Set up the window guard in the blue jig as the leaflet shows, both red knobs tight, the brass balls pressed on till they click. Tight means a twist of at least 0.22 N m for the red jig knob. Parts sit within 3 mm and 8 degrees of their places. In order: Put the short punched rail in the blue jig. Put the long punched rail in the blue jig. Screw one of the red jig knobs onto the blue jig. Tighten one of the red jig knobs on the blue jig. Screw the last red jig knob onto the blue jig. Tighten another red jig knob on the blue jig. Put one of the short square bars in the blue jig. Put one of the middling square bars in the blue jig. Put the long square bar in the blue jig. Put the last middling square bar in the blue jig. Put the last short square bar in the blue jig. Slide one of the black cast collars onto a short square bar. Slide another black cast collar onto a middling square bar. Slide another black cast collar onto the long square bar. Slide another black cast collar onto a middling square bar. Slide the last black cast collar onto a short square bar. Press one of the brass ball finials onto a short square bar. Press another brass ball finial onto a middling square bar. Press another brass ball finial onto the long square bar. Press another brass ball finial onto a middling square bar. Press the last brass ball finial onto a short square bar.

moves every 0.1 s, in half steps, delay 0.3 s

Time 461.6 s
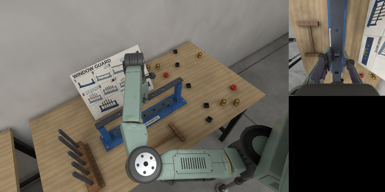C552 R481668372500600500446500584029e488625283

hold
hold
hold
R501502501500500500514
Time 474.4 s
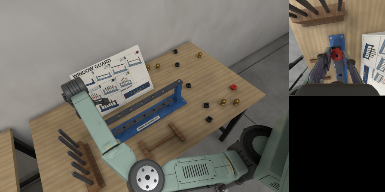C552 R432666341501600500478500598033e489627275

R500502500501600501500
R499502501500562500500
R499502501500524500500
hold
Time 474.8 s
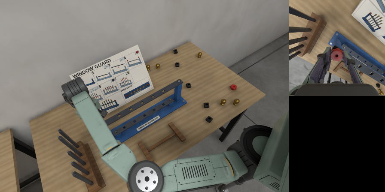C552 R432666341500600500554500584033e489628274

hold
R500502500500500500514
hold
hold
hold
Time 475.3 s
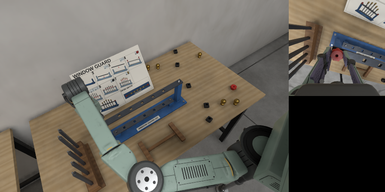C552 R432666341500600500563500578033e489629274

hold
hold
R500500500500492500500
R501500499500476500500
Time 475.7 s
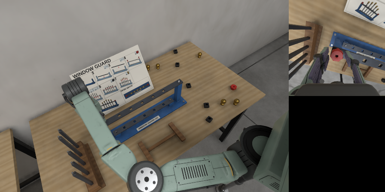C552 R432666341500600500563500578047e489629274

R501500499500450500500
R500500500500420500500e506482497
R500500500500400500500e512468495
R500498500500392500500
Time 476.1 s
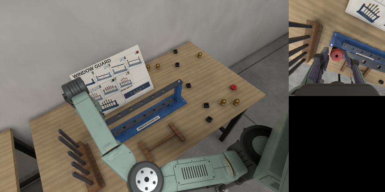C552 R432666340500600500556500583047e489629274

R500498500500390500500
R500500500500392500500
R499500499501394499500
R500500500503392500500
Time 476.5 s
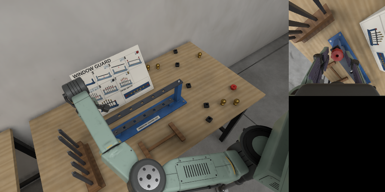C552 R433666340500600500481500598047e491623274

R500500500500394500500
R500500500500392500500
R500500500500392500500
R500500497500392500500
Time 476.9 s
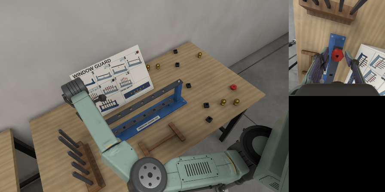C552 R432666340500600501416500555047e492621274

R500500500500394500500
R500500500500392500500
R500500500500392500500
R500500500500394500500
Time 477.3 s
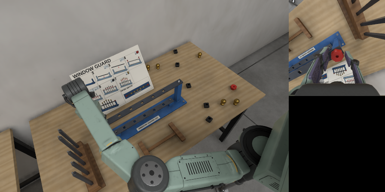C552 R432666340500600500401500487047e492619274

R501500501501394499500
R500500500500394500500
R500498500500392500500e501496501
R500500500500394500500
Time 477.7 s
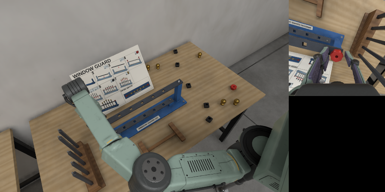C552 R432666340500600500441500419047e493615274

R499502499500394500500e496510498
R500500500500392500500
R500500500501392499500e500498500
R500498500501392499500e497504500
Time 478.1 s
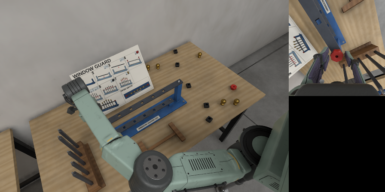C552 R432666340500600500516500401047e494613275

R501500499500394500500
R500502500500394500500e501494501
R500498500500394500500
R500500500499394499500
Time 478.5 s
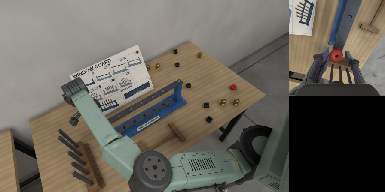C552 R432666340500600501583500444047e494614274

R500500500500416500500
R500500500500460500500
hold
hold
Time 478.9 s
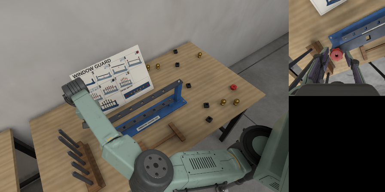C552 R432666340500600500596500528047e495611275

R500500500500500500460
R500500500500500500460
R500500500500500500460
R500500500500500500460
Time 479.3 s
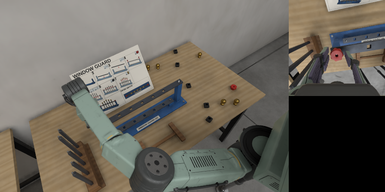C552 R432666340500600500593500538047e495611275

R500500500500500500465
hold
hold
hold
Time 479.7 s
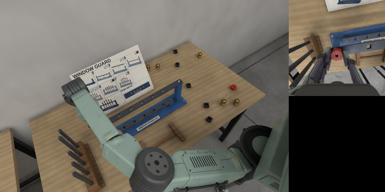C552 R432666340500600500593500538033e495611275

R500500500500526500500
R500500500500570500500
R500500500500600500500
R501500501500610500500
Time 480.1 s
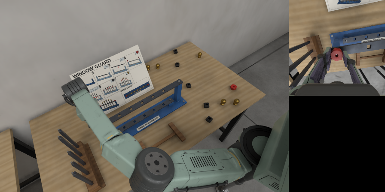C552 R432666340500600500595500531033e495611275

R501500501500612500500
R501500501500612500500
R503500500500612500500
R503500500500612500500
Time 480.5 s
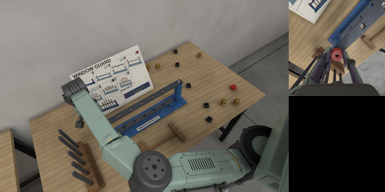C552 R432666340500600500589500455033e493615275

R503500500500614500500
R504500499501612499500
R504500499500612500500
R504500499500610500500
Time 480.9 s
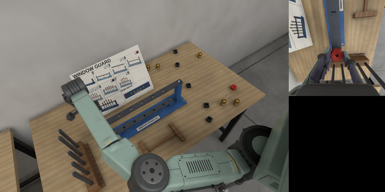C552 R432666340500600500537500407033e493617274

R504500499501612499500
R506500497499612499500
R506500497499612499500
R504500496499614499500
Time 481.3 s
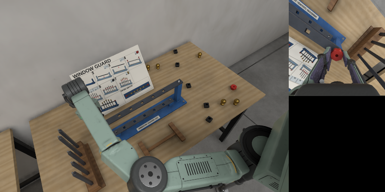C552 R432666341499600500446500416033e491621274

R504500496499610499500
R504498496499608499500
R503498494500610500500
R503498494499612501500
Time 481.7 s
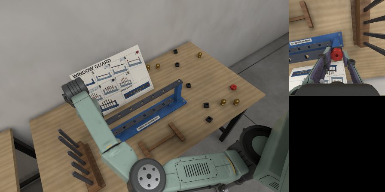C552 R432666341500600501404500473033e491624274

R502498496499612501500
R502498496499610501500
R502498496499612501500e503492497
R500498494499610501500
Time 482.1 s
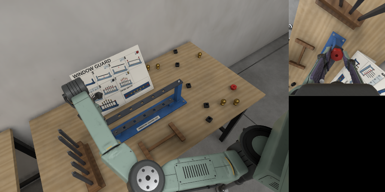C552 R432666341500600501421500561033e490626274

R499498496499612501500
R499498496500612503500
R500498497501610501500
R499498499500612500500
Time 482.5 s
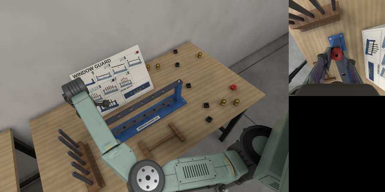C552 R433666341501600500492500600033e490626274

R499498499500588500500
R499498499501540501500
hold
R499498499500502500500
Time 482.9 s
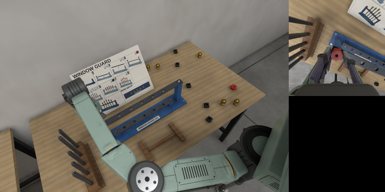C552 R433666340500600500563500578033e489628274

hold
hold
R500498500500498500515
R500498500500498500514
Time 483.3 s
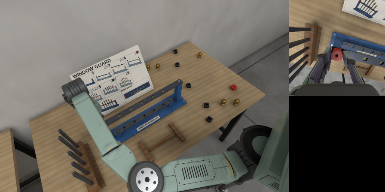C552 R433666340500600500567500574033e489628274

hold
hold
hold
hold
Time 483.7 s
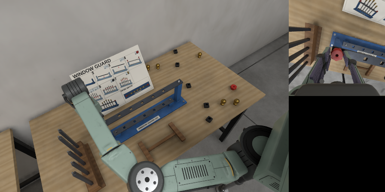C552 R432666340500600500567500574045e489628274

R500502500500492500500
R500504500500476500500
R500504500500450500500
R500502500500420500500
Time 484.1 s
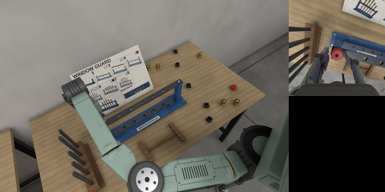C552 R432666340500600500565500576047e489628274

R500502500500398500500
R500500500500394500500
R500500500500390500500
R500500500500392500500
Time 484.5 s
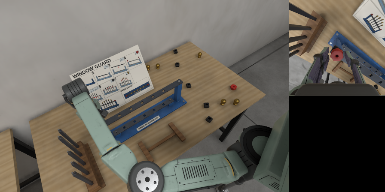C552 R433667340500600500517500599047e490627274

R499500499500392500500
R499500499500390500500
R500500500500394500500
R500500500500392500500
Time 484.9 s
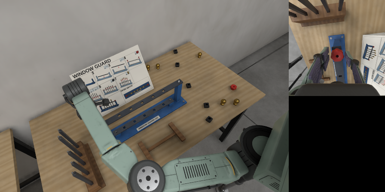C552 R433667340500600500448500585047e490626274

R500500500500392500500
R500498500501390499500
R500500500500390500500
R500500500500392500500
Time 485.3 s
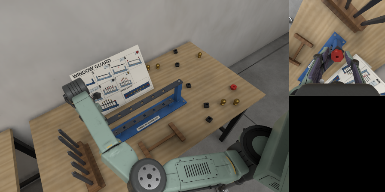C552 R432667340500600500401500511047e491623274

R500500500500392500500
R500500500500392500500
R500500500500390500500
R500500500500392500500
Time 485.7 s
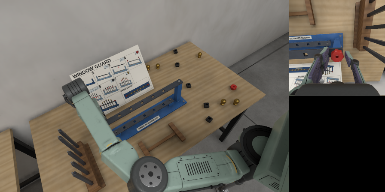C552 R432667340500600500417500444047e492620274

R500500500500392500500
R500500500500392500500e508478503
R500498500500390500500
R500498500500390500500e501500499
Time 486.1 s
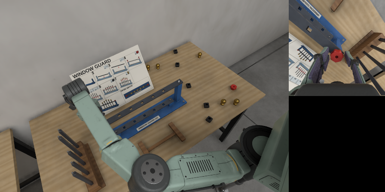C552 R432667340500600500484500401047e493617274

R500500500500392500500
R500502500500390500500e500502497
R500498500500392500500e499504499
R501500499501390499500
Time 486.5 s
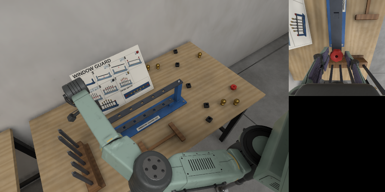C552 R432667340500600500561500421047e494614274

R500500500501390499500
R500500500500394500500
R500500500500418500500
R500500500500458500500
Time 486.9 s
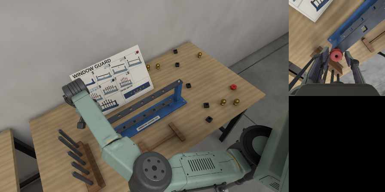C552 R432667340500600501600500491047e494614274

hold
hold
R500500500500500500460
R500500500500500500460
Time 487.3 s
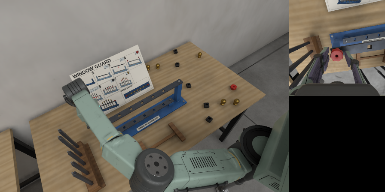C552 R432667340500600500593500538047e495611275

R500500500500500500460
R500500500500500500460
R500500500500500500463
hold
hold
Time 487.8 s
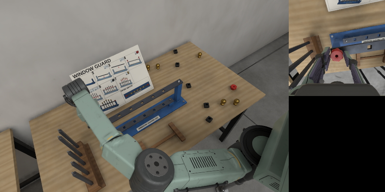C552 R432667340500600500592500538034e495611275

hold
R500500500500526500500
R500500500500570500500
R500500500500602500500
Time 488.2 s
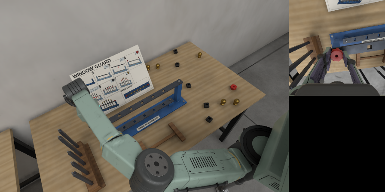C552 R432667340500600500592500538033e495611275

R500500500500608500500
R500500500500610500500
R501500501500612500500
R503500500500610500500
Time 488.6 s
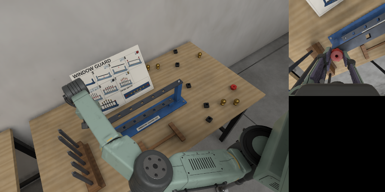C552 R432667340500600500599500484033e494614274

R503500500500612500500
R503500500500610500500
R503500500500614500500
R504500499500614500500
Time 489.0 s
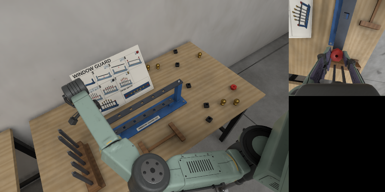C552 R432667340500600500563500423033e493617274

R504500499500610500500
R504500499500612500500
R504500499499612499500
R504500499499612499500
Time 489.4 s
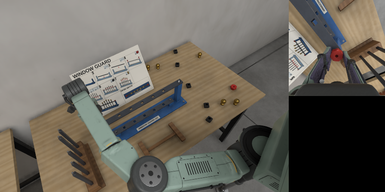C552 R432667341500600500486500401033e492620274

R504500496499614499500
R504500496499612499500
R504500496500612500500
R504500496499610501500
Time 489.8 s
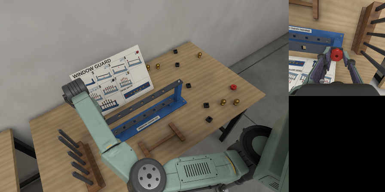C552 R432667341500600501412500453033e491624274

R504498496499612501500
R502498496499612501500
R502498496499610501500
R502498496499612501500e503492497
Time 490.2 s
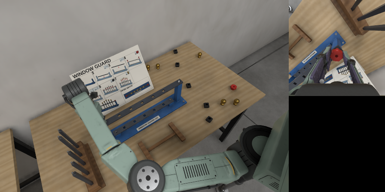C552 R432667341500600501403500524033e490626274

R502498496499610501500
R502498496499610501500
R500498497500614500500
R500498497500612500500
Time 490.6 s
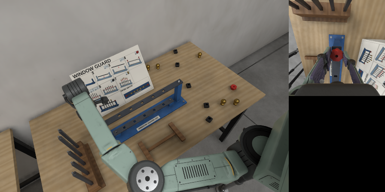C552 R432667341500600501453500588033e490626274

R500498497500610500500
R500498497501586501500
R500498497501544501500
hold
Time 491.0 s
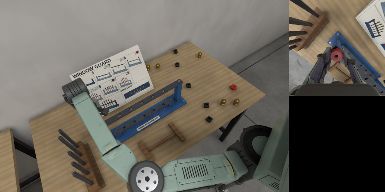C552 R433667341500600500533500594033e489628274

hold
R499498499500498500515
R499498499500498500514
hold
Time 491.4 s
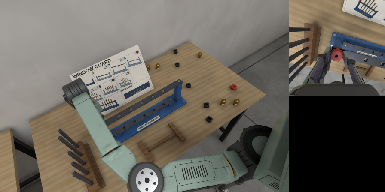C552 R433667341500600501567500574033e489629274

R501500501500500500500
R501500501500492500500
R500500500500454500500
R500500500500412500500
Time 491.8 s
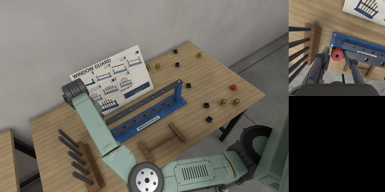C552 R432667340500600500567500575047e489628274

R500500500500394500500
R500500500500388500500
R500500500500390500500
R500500500501388499500
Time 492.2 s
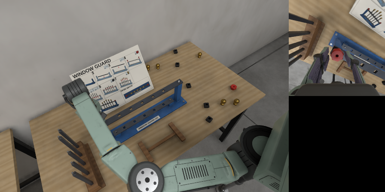C552 R432667340500600500529500596047e490627273

R500500500501390499500
R499500499500388500500
R500500500500390500500
R500500500500390500500
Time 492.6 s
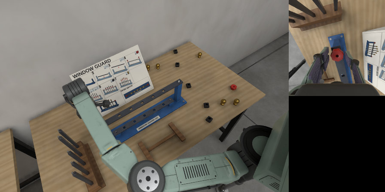C552 R433667341500600500458500591047e490626273

R500500500500390500500
R500498500501388499500
R500500500501390499500
R500500500500390500500
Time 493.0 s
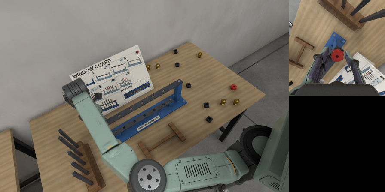C552 R432667340500600500402500520047e491622273

R500500500500388500500
R500500500500388500500
R500500500499390499500
R500500500500388500500
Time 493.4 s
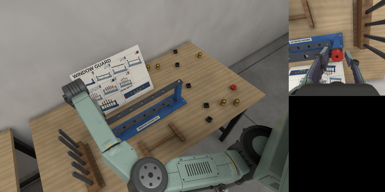C552 R432667340500600500419500441047e492620273

R500500500500388500500
R500498497500390500500
R501498501501388499500e504490502
R500500500500390500500e500500500
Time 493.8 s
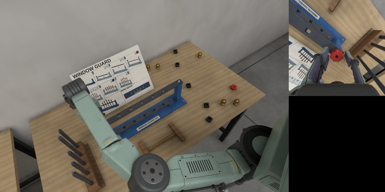C552 R432667340500600500489500401047e493616274

R500500500500390500500
R500500500500392500500e500500500
R500500500500390500500e499506499
R500502500501388499500
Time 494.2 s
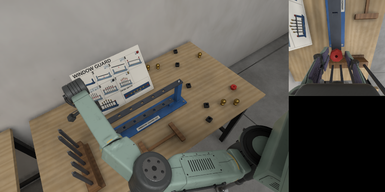C552 R432667340500600500559500419047e494615274

R500500500500390500500
R500498500500396500500
R500500500500436500500
R500500500500478500500
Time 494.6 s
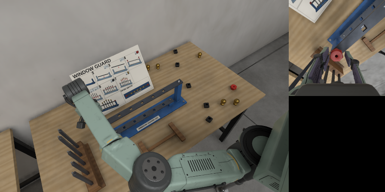C552 R432667340500600500600500499047e494613274

hold
R500500500500500500460
R500500500500500500460
R500500500500500500460
